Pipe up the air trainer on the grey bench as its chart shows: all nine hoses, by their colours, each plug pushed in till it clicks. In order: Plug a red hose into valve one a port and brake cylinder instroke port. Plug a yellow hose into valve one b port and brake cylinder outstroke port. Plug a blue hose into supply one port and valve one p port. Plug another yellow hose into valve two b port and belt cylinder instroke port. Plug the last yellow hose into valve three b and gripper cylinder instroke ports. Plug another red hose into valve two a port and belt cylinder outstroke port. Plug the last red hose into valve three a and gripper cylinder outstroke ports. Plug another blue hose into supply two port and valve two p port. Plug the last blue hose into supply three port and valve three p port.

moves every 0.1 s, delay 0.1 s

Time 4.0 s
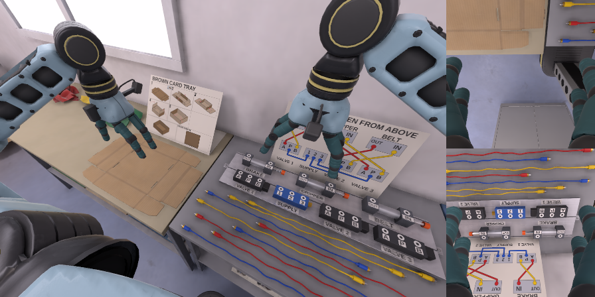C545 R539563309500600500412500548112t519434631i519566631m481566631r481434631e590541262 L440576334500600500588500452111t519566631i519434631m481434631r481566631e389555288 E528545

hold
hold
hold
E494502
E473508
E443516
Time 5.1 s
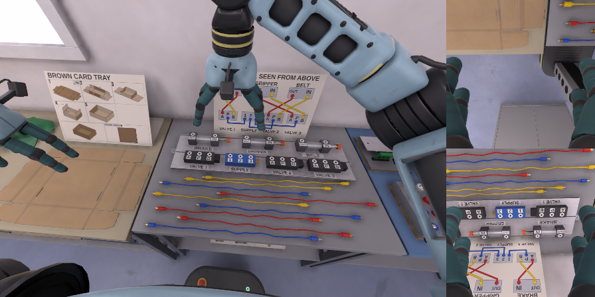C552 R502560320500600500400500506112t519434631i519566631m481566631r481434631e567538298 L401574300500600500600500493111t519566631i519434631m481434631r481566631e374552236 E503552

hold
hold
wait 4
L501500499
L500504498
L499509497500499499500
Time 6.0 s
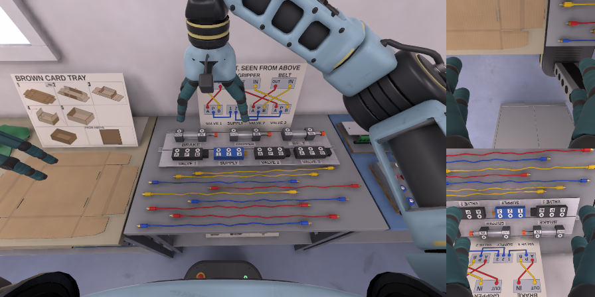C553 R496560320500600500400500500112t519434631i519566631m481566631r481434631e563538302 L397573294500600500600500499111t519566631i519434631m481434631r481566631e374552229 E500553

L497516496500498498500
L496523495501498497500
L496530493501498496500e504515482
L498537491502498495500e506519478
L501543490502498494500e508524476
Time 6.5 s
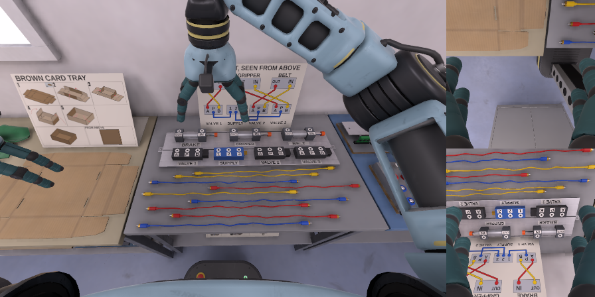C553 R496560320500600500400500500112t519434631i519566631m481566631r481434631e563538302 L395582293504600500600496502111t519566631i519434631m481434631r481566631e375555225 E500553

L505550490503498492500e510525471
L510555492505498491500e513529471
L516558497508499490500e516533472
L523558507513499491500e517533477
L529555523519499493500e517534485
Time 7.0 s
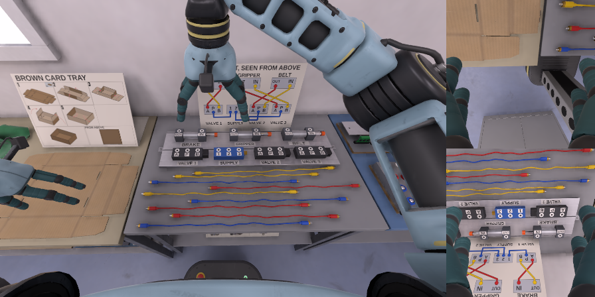C553 R496560320500600500400500500112t519434631i519566631m481566631r481434631e563538302 L398603291515599506599485503111t519566631i519434631m481434631r481566631e379565214 E500553

L532547545527499497500e513532496
L533533567536500502500e508527509
L534514584544502505500e501519519
L537492592550506507500e496511527
L546472590554513508500e493504533
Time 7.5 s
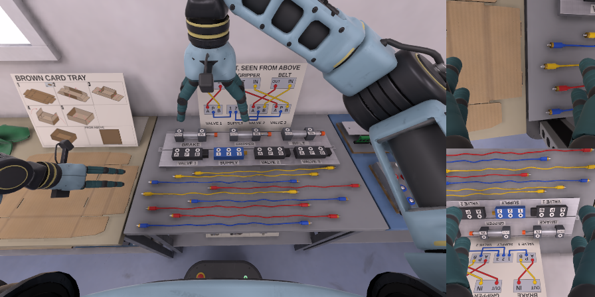C553 R496560320500600500400500500112t519434631i519566631m481566631r481434631e563538302 L410619314516588545599484496111t519566631i519434631m481434631r481566631e382576214 E500553

L559457579557520507500e491497534
L576449559557530505500e490491534
L592447532555540503500e490485533
L604454499550551501500e491481531
L609469464543561502500e491477529
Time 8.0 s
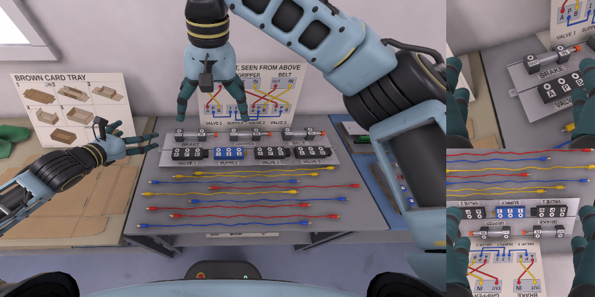C553 R496560320500600500400500500112t519434631i519566631m481566631r481434631e563538302 L437601342535538586591508459111t519566631i519434631m481434631r481566631e379574228 E500553

L602487430535569505500e492475526
L584504406531574511500e494476525
L558514402532572516500e496482523
L534515419537564518500e500494523
L517510445542553516500e504505524
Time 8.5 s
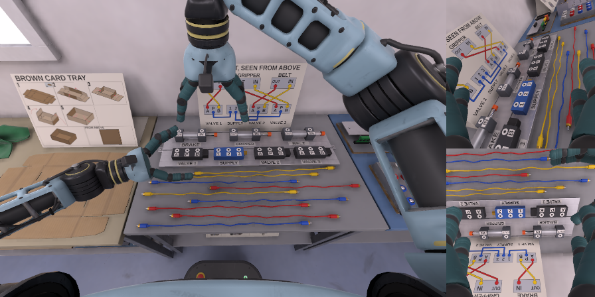C553 R496560320500600500400500500112t519434631i519566631m481566631r481434631e563538302 L474597314593512535525549416111t519566631i519434631m481434631r481566631e376566238 E500553

L510504466546546513500e507513527
L508502479548542511500e509515531
L507504485548541510500e511513536
L506508487546542511500e513508541
L506513483542544512500e515504544
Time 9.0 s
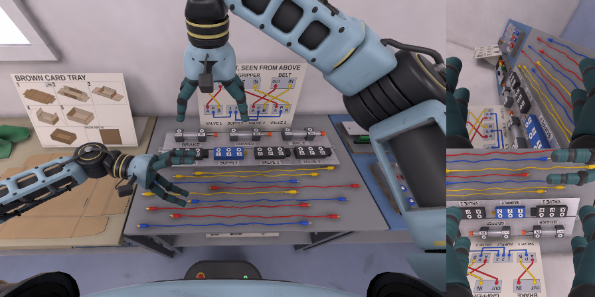C553 R496560320500600500400500500112t519434631i519566631m481566631r481434631e563538302 L478599300596523484473589465111t519566631i519434631m481434631r481566631e378569248 E500553

L507520476537547514500e518500548
L507527468531550517500e521496551
L504534462527552521500e525491554
L497538461524552526500e529486555
L486539465523552530500e532480554
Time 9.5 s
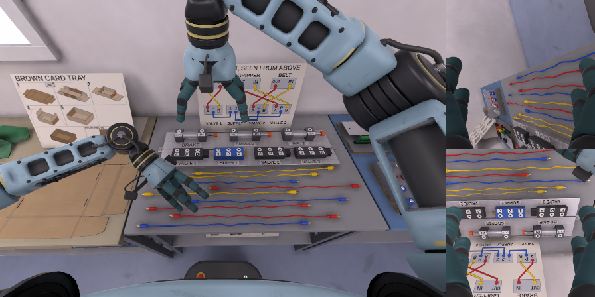C553 R496560320500600500400500500112t519434631i519566631m481566631r481434631e563538302 L480610287564556447455583534111t519566631i519434631m481434631r481566631e385570267 E500553

L473537475523549533500e533473550
L463532487523546535500e533469545
L455526500523542535500e533467539
L452517511522538534500e531465533
L451509519521533533500e531463528
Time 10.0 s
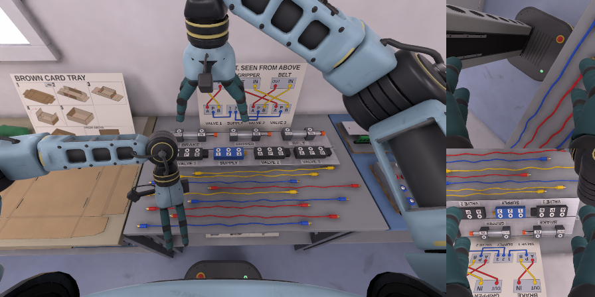C553 R496560320500600500400500500112t519434631i519566631m481566631r481434631e563538302 L466625280494586450465545582111t519566631i519434631m481434631r481566631e397560285 E500553

L453501524520529531500e528465522
L456495527519525528500e526466517
L461491527517521525500e523469513
L467489524514517522500e520474510
L474488520512513518500e516479507
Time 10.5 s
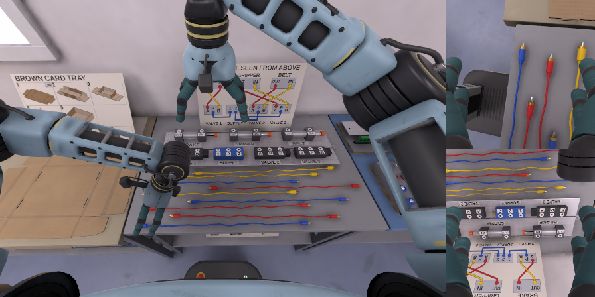C553 R496560320500600500400500500112t519434631i519566631m481566631r481434631e563538302 L446625291447583484488512599111t519566631i519434631m481434631r481566631e407546293 E500553

L481489516509510514500e512484505
L487492510506507509500e510489503
L493495505e504494501
L498497502502502503500
L500499500
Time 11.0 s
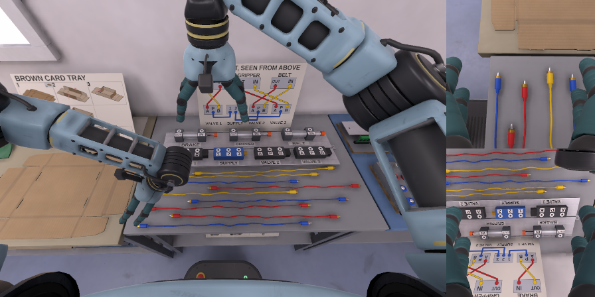C553 R496560320500600500400500500112t519434631i519566631m481566631r481434631e563538302 L439621297434575499499501600111t519566631i519434631m481434631r481566631e411540295 E500553

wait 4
L501499498
hold
L501499498
hold
hold
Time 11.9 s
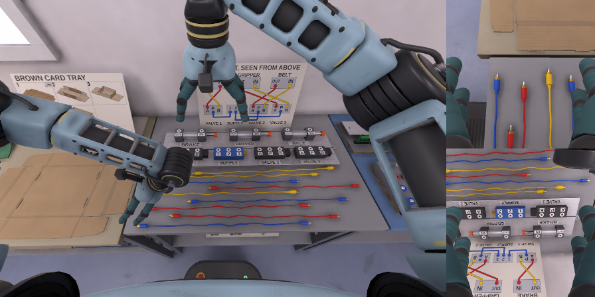C553 R496560320500600500400500500112t519434631i519566631m481566631r481434631e563538302 L439621297433574499499500600111t519566631i519434631m481434631r481566631e412539295 E500553

R507502497500499500500t500507500i500493500m500493500r500507500e509497499 Lt500493500i500507500m500507500r500493500
R516506495500498500500t500512500i500488500m500488500r500512500e520495498 L502500499t500488500i500512500m500512500r500488500
R531513491500495500500t500511500i500489500m500489500r500511500e540491494 L503501499500500501500t500488500i500512500m500512500r500488500
R545520488500493500500t500511499i500489499m500489499r500511499e556489488 L505502499500500502500t500489500i500511500m500511500r500489500
R557525485500490500500t500511500i500489500m500489500r500511500e566488481 L506503498t500489500i500511500m500511500r500489500
R563528483499488500500t500511500i500489500m500489500r500511500e569489474 L507503498500500503500t500489500i500511500m500511500r500489500
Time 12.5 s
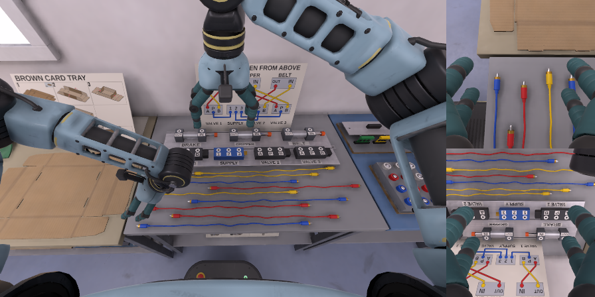C553 R504563318500600501400500496090t519447631i519553631m481553631r481447631e573535300 L440622297432574499499500600089t519552631i519447631m481447631r481553631e413540296 E500553

R566530482499486500500t500512500i500488500m500488500r500512500e568499470 L507504499500500503500t500489500i500511500m500511500r500489500
R565532482499484500500t500512500i500489500m500489500r500511500e565511467 L507504499500500504500t500489500i500511500m500511500r500489500
R565533482499483499500t500512500i500489500m500489500r500511500e560520465 L507505499500500504500t500489500i500511500m500511500r500489500
R564534482499481499500t500512500i500488500m500488500r500512500e556525461 L507505499500500504500t500488500i500511500m500511500r500489500
R564535482499478499500t500512500i500488500m500488500r500512500e552523455 L507505499500500504500t500488500i500512500m500512500r500488500
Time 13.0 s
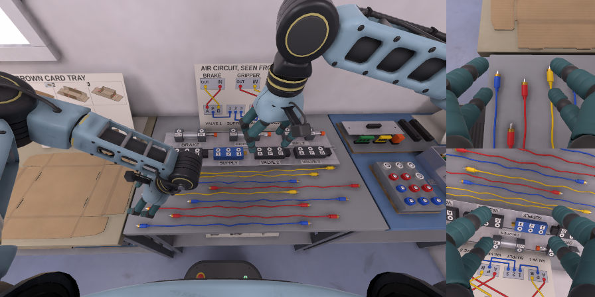C553 R528575312499600501403500477055t519466631i519537631m481537631r481463631e600536288 L442623297429570499499500600057t519535631i519462632m481462632r481538632e418542299 E500553

R563536483499476499500t500511500i500488500m500488500r500512500 L507505499500500504500t500488500i500512500m500512500r500488500
R562538484499473499500t500505500i500489500m500489500r500511500 L507506499500500505500t500494500i500512500m500512500r500488500
R561540484499470499500t500504500i500494500m500494500r500506500 L507507499500500506500t500495499i500506499m500506499r500494499
R560542486500467499500t500502499i500497499m500497499r500503499 L507508499500500506500
R557543487499464498500t500506499i500494498m500494498r500506498 L507508499500500507500t500494499i500506498m500506498r500494498
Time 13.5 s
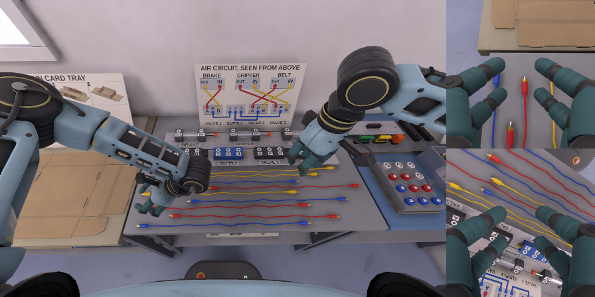C553 R553591306499600500416499446026t519479631i519522631m481522631r481478631e620545268 L445625297424566499499500600027t519521631i519478631m481478631r481522632e424545301 E500553

R551542488496462494500t500501500i500498500m500498500r500502500 L507508499500500507500t500501500i500501500m500501500r500499500
R545541490493462488500 L507509499500500508500t500498499i500505499m500505499r500495499
R536538493491463481500 L507509500500500508500t500502501i500500501m500500501r500500501
R528536495490464476500 L507510500500500508500e526509503
R520534497491466472500t500499500 L506509500500500507500e528507502
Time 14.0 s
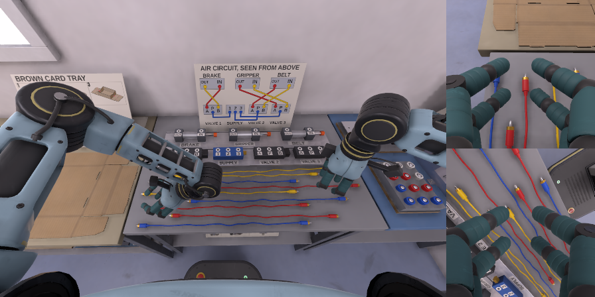C553 R574608302509599496453500412022t519481631i519519631m481519631r481481631e626551253 L448629297418557498498501600020t519518630i519482630m481482630r481518630e432551303 E500553

R514532497492468469500 L505509499501500507500r500501500e528506501
R508531497495471465500 L505509499501500507500e526510500
R503532497497475463500e469519553 L505510499500500508500
R497534497498482460500e455520564 L505511499500500508500
R493536498500490458500e436511575 L504512499500500508500
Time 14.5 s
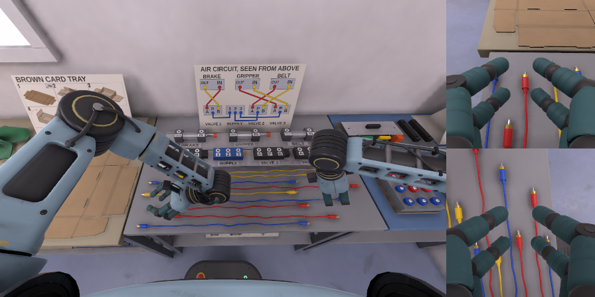C553 R581622300551586497495500400023t519480631i519519631m481519631r481481631e619557268 L450633297412547498498500600022t519520631i519481631m481481631r481519631e443555303 E500553

R491537498502495457500e414508578 L503513499500500508500
R492536499503498458500e404509568 L503513499500500508500
R493529500504499466500e416514546 L502512499500501507500
R494522501504499476500e437516526 L502509498500501505500
R496513500502499487500e463511512 L501505498
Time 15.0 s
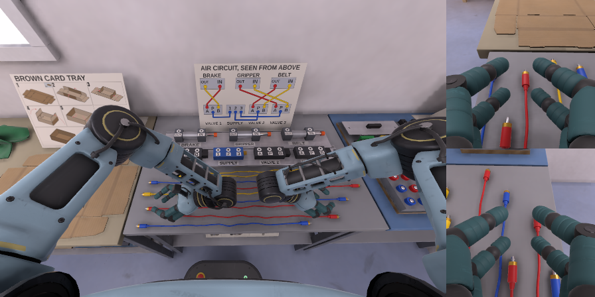C553 R580636299589545502503499400023t519480631i519519631m481519631r481481631e589561295 L452637297407537498498501600022t519520632i519481631m481481631r481520631e450562301 E500553

R498507500501499494500e481506505
Re493501502
hold
R499500499
hold
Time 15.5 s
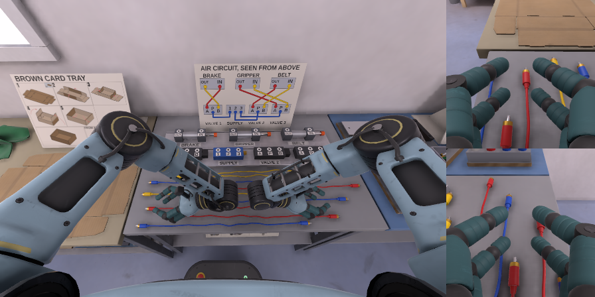C553 R579639300594534504504500400023t519480631i519519631m481519631r481481631e580564298 L452639297406535499499500600022t519520631i519481631m481481631r481520631e452564301 E500553

hold
hold
R499499498 L499500500
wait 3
R496500499t500505500i500496500m500496500r500504500 L495500500t500496500i500504500m500504500r500495500
R491502500500501500500t500503499i500494498m500494498r500506498 L491502501t500496499i500506499m500506499r500495499
R483504502t500504500i500496500m500496500r500504500e483506503 L484505502501499501500i500504500m500504500r500496500
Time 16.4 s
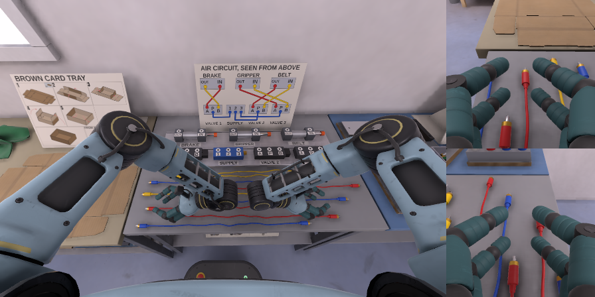C553 R579639299594534504504500400021t519481631i519519631m481519631r481481631e579564298 L452639297406535499499500600021t519519632i519481631m481481631r481519631e451564301 E500553

R477507504500501500500t500502500i500495499m500495499r500505499e477507504 L479508503t500496499i500505499m500505499r500496499
R475512504500502500500t500499500i500501500m500501500r500499500 L478512504t500501500i500499500m500499500r500501500
R478515503t500501500i500501500m500501500r500499500 L480516503t500497499i500505498m500505498r500496499
R484517501 L486518502t500501501i500499501m500499501r500501501
R491515499 L492517501i500499501m500499501
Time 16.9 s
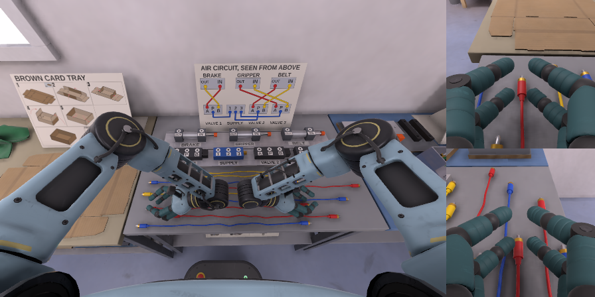C553 R571642301594534502502500400014t519484631i519515631m481515631r481485631e572568299 L445642299406534498498500600012t519515630i519486630m481486630r481515630e448565301 E500553

R496512496 L497513500t500501501
R499508494 L499509499
R500505494t500499500 Li500499500m500499500
R500503495 L500503499
R500502496
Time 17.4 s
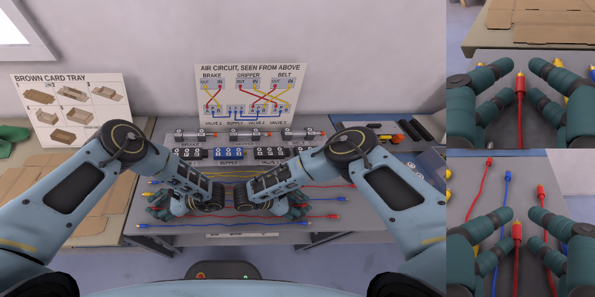C553 R569647300594534501502500400013t519485631i519515631m481515631r481485631e569572298 L443648299406534498498500600013t519515631i519485631m481486631r481515631e448568300 E500553

L500501499
hold
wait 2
R500500499
R500501500
hold
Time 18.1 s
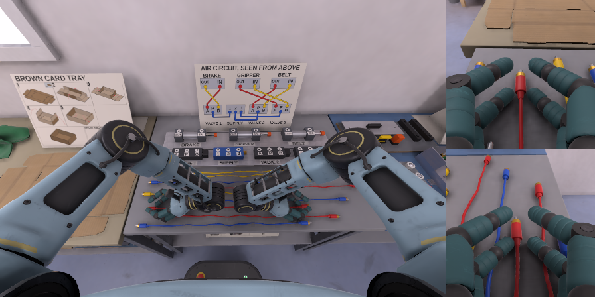C553 R569648299594534502502500400014t519485631i519515631m481515631r481485631e569573298 L443648299406534498498500600014t519515631i519485631m481485631r481515631e448569300 E500553

Lm500499500
hold
Rm500500501r500500501
hold
R500501499
hold
R500500499m500499500 L500502499
R500499499t500504500i500496500m500494500r500505500 Lt500494500i500505500m500504500r500495500
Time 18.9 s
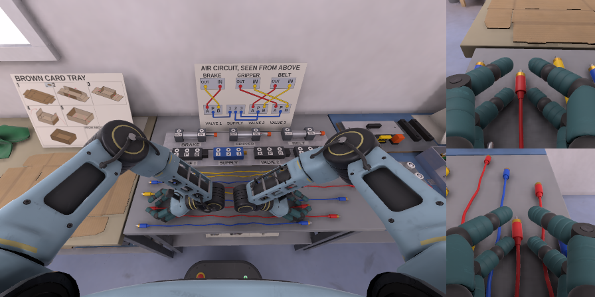C553 R569648300594534502502500400014t519485631i519515631m481515631r481485631e569573298 L443648299406534498498500600014t519515631i519485631m481485631r481515631e449569301 E500553

hold
Rt500504500r500506499 Lt500494500i500505500m500505500r500494500
Rt500504500i500496500m500494499r500506499 Lt500494500i500506500m500506500r500493500
Rt500504501i500496501m500494500r500501500 Lt500495500i500506500m500507499r500493499
Rt500504500m500499500 L499503500i500505500m500508499r500492499
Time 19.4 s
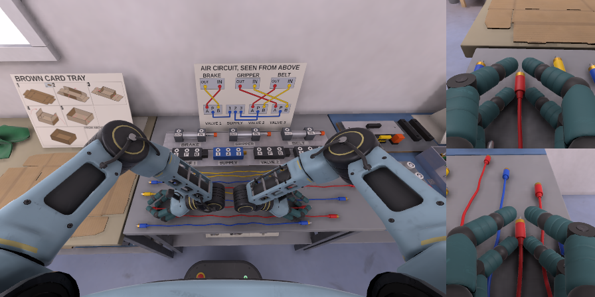C553 R569648299594534502502500400005t519489631i519511631m481510632r481490631e568573298 L443648299406533498498500600001t519508631i519490631m481486632r481513632e448569301 E500553

Rt500505500i500496500 Lt500498499i500502499m500505498r500494498
Rt500506500i500495500m500500499 Lt500496498i500505497m500508496r500492496
Rt500505500i500494500 Lr500492496
Rt500506499
Rt500504498i500495497m500496498r500504498 Li500505498m500509497
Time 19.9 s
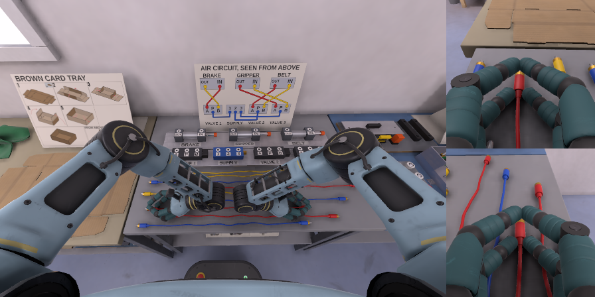C553 R569648300594534502502500400000t519495632i519508632m481510632r481489632e568573299 L443648300406533498498500600000t519505631i519493631m481487632r481508631e448569301 E500553

Rt500505497i500493496m500493497r500507497
hold
Rt500505497i500491496m500493497r500507497
hold
Rm500493498r500507498
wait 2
R499491501 L499494500
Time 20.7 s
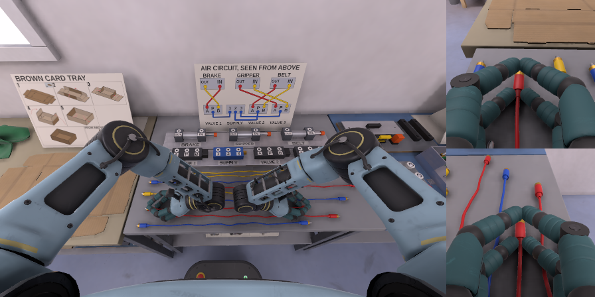C553 R569648300594534502502500400000t519496631i519507632m481509631r481490631e568573299 L443648300406533498498500600000t519505631i519493631m481487632r481507631e448569301 E500553

R499480501500500501500m500493497 L500483499502500498500i500504498
R497460500502500509500r500507497e517460508 L502462499505500491500i500505498
R496444498505501517500e530438507 L505444497508499483500r500494498
R492434499505504526500e544427500 L508433498510497474500i500506497
R489432501504507532500 L510431500511493469500t500496498
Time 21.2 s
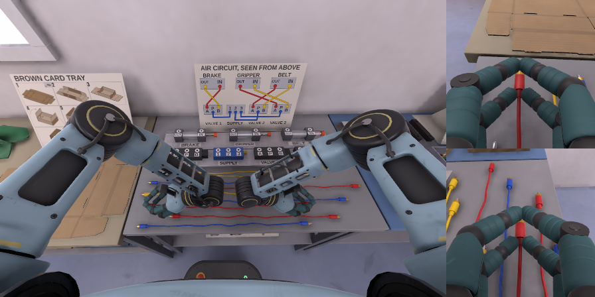C553 R568636299589545503502503400000t519496631i519507632m481509631r481490631e574563300 L444637299410544500497495600000t519505631i519493631m481489631r481508631e443559302 E500553

R485436506503510535500 L510436505510489466500
R482442509503514535500 L510442509509485466500
R477449512502518534500 L508449511508480467500i500506498
R473456513502521532500 L505455512507477469500
R470462514502524531500 L502462512507474471500
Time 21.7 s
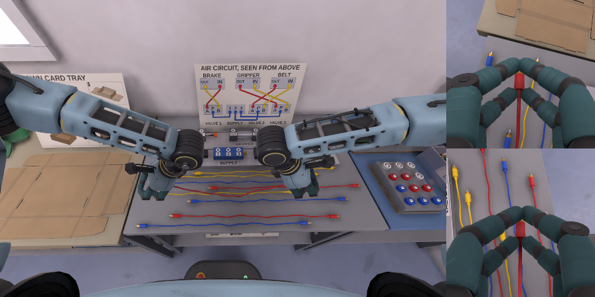C553 R561613303559581493482504402000t519496631i519507632m481509631r481490631e596540292 L448614302440580495475488596000t519505631i519493631m481489631r481508631e417534297 E500553

R467467514503526529500e519491484 L500467512508471473500
R465472513505527527500 L499472512510470475500
R464476512506528525500 L498477511511469477500
R462481511507529524500 L497481510511468478500
R459485512507530524500 L497485511510467479500
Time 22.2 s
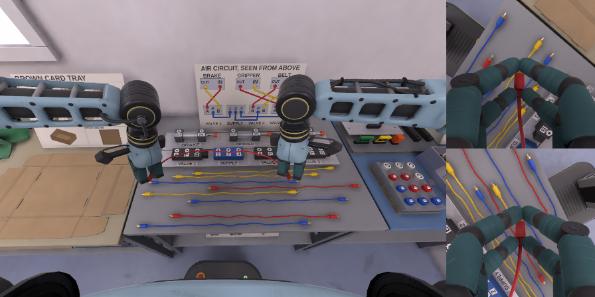C553 R547602308520597485449497414000t519496631i519507632m481509631r481490631e604537285 L449602307476597489436493577000t519505631i519493631m481489631r481508631e396531283 E500553

R453489520506531523500 L499489515509466480500
R447493530505530522500 L501493520507467481500e481509477
R443497542505528521500 L502497525507469482500e486507482
R442500552507524519500 L502499529508474484500
R443501558509517514500 L501501531510482489500
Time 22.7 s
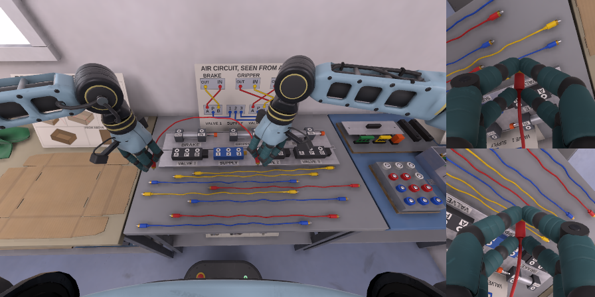C553 R526598319486599491422484440000t519496631i519507632m481509631r481490631e602539287 L450599315507600497409508541000t519505631i519493631m481489631r481508631e386535272 E500553

R445501562511509508500 L500503532511490494500
R447501565513504504500 L500508532512496498500
R449502567514502502500 L501513533513499499500
R450504567515501502500e438505520 L501519535514500500500
R451507567516501502500e434507516 L502524535515501500500
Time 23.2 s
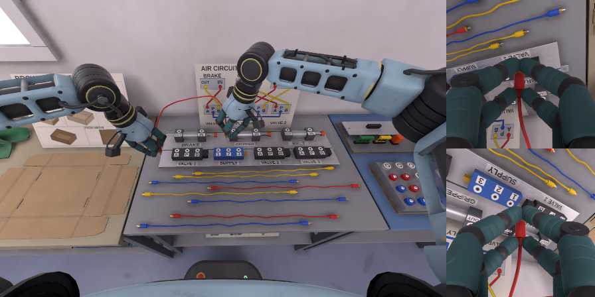C553 R505599345477597506417484446000t519496631i519507632m481509631r481490631e584541298 L451602328514598513405510530000t519505631i519493631m481489631r481508631e385537271 E500553

R453514566517500501500 L503529536515501501500
R455523563517500501500 L504533536516501501500
R458536556517500501500 L505539538516501501500e513512520
R463548546517501501500 L505544537515501501500e515513521
R474555530514501500500 L504546530512501501500e516514521
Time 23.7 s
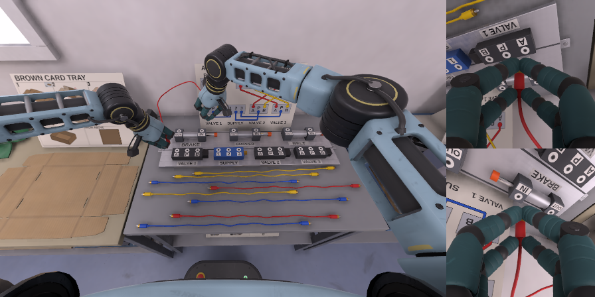C553 R486607371476594525418494444000t519496631i519507632m481509631r481490631e556547302 L452615344514594532405503532000t519505631i519493631m481489631r481508631e389540277 E500553

R486556515 L503544520
R495545505506500500500 L503535510505501500500
R499533500 L503525503
R501519498
L501506499
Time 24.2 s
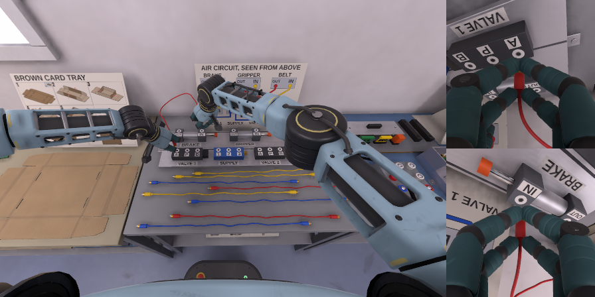C553 R481626377476591534417499444000t519496631i519507632m481509631r481490631e542559299 L452629351514591540405500532000t519505631i519493631m481489631r481508631e394545283 E500553

hold
hold
hold
hold
hold
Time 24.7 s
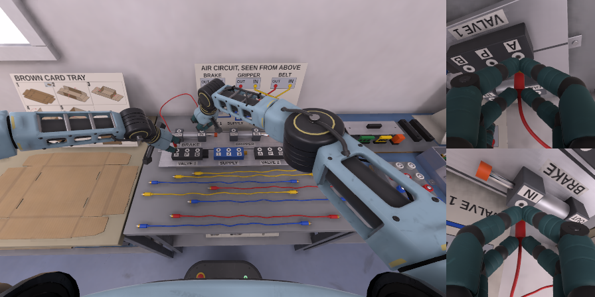C553 R481627377476591535417500444000t519496631i519507632m481509631r481490631e541561299 L452630351514591540406500533000t519505631i519493631m481489631r481508631e394546283 E500553

L502499499
R502499497 L503499499
R503499497
hold
hold
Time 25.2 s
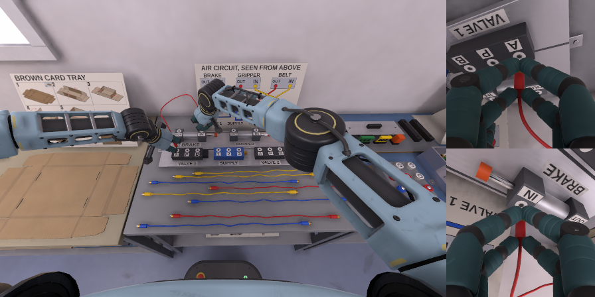C553 R481627377476591535417500444000t519496631i519507632m481509631r481490631e542560299 L453630352514591540406500533000t519505631i519493631m481489631r481508631e394546283 E500553

hold
hold
R501502497503500501500 L500502497500500501500
R501505496505500501500 L500504496500500502500
R501508495506500501500 L501507496499500503500
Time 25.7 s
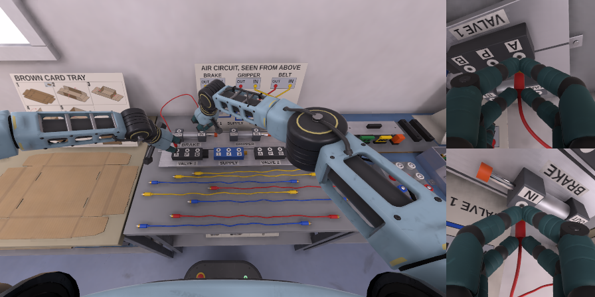C553 R482628376476590536417500444000t519496631i519507632m481509631r481490631e543560299 L453631351513591540406500533000t519505631i519493631m481489631r481508631e394546283 E500553

R501510495506500501500 L501508496499500503500
R501510496 L501509497
R501509497 L501509498
R501508498501500501500 L501507499
R501506498 L501506499
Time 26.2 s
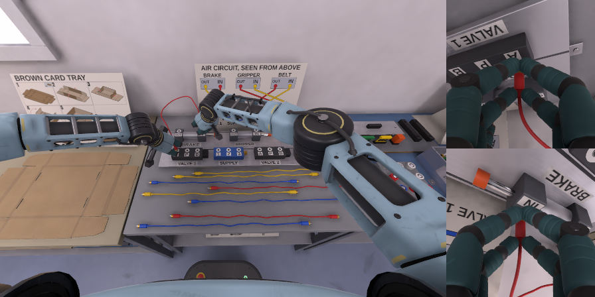C553 R481632376475588541417503444000t519496631i519507632m481509631r481490631e547561300 L452634351511591539406497533000t519505631i519493631m481489631r481508631e395548284 E500553

hold
hold
L500502499
hold
hold
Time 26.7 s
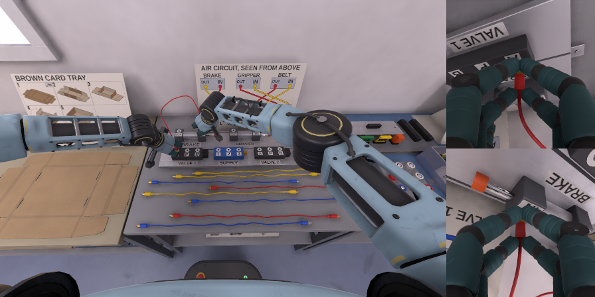C553 R481633376475587542417503444000t519496631i519507632m481509631r481490631e547563300 L452635351511591540406497533000t519505631i519493631m481489631r481508631e395548285 E500553

R501503499 L500503499
R501505499 L500505499
R501507499 L500507499
R501508499 L500508500
R501509499 L500509500
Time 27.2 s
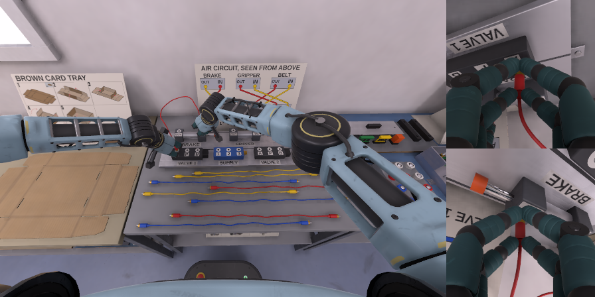C553 R481634376475587542417503444000t519496631i519507632m481508631r481490631e546563301 L452636351511591540406497533000t519505631i519493631m481489631r481508631e395549286 E500553

R501510500 L500510500
hold
Lm500507498
hold
hold
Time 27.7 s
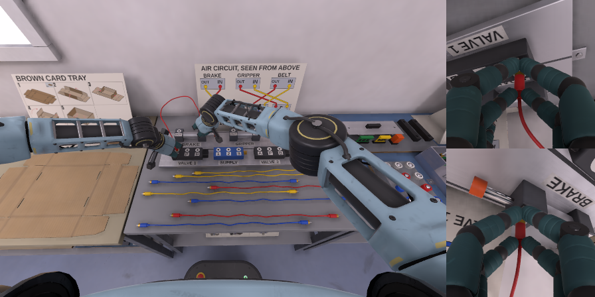C553 R481635377474587542417503444000t519496631i519507632m481508631r481490631e545565300 L452637352511591540406497533000t519505631i519493631m481489631r481508631e396550286 E500553

hold
R501495499t500505498i500492497m500494498 L500500498
R502483499t500500499i500497498m500499499r500502499e506487504 L499493496t500502500i500501499m500502499r500499499
R505461498t500491500i500506499m500506500r500495500e515472509 L497483491t500509500i500493500m500496500r500506500
R510438495499499498500t500486500i500512499m500510500r500491500e525458509 L495473484498500502500t500513500i500488500m500492500r500511500
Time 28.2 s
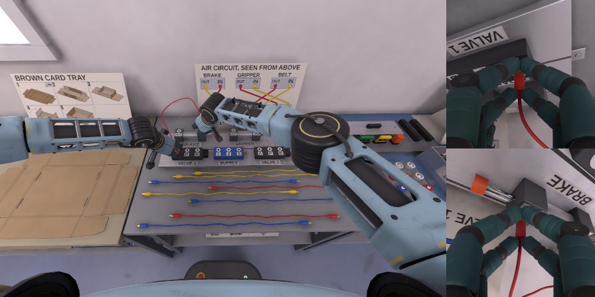C553 R481633376475587542417503444000t519494631i519508632m481509631r481490631e546563299 L452636350511591539406497533000t519507631i519492631m481489631r481509631e396549285 E500553

R520424488495496490500t500487500m500511501 L493465477494505509500t500512500m500491500
R530419483489491480500 L490464474487511518500t500507500m500494500
R542425477484487472500t500497500r500497500 L488467473481516525500e514471510
R552435471482485467500m500501500 L486471473478519529500
R561449464481484465500 L486476472477520531500
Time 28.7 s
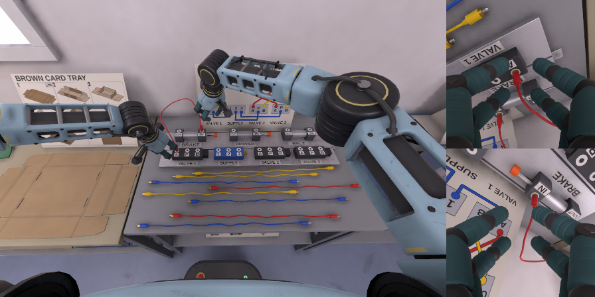C553 R492605371491595531424513436022t519480631i519519631m481519631r481481631e553546302 L448624342497596527412485545022t519519631i519481631m481481631r481519631e394542283 E500553

R568462458481484465500e512469497 L486479471476520531500
R572477452481485465500 L488485471477520531500
R574490449481486466500 L488490472477519530500
R574504447481486467500 L490496474478518529500
R573514447482487468500e529494497 L491500475479517528500
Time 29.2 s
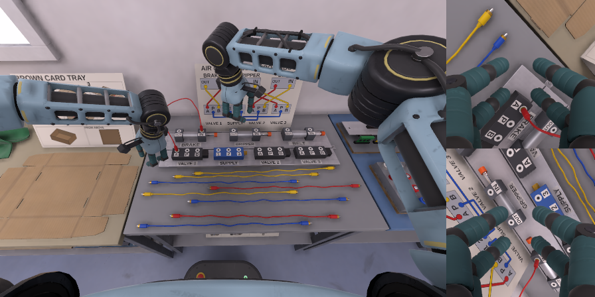C553 R519594354531594510450526417023t519480631i519519631m481519631r481481631e561534301 L441618330462592503437472573022t519520631i519481631m481481631r481519631e404534289 E500553

R569525446483487468500e526499497 L492506476480517527500
R566533445483488469500e520505499 L493510476481517526500
R561542445483488470500e514513501 L494515476481517526500
R557549446483488470500e505521504 L495519477481516526500
R550557449484488470500e494532507 L497525477481516526500
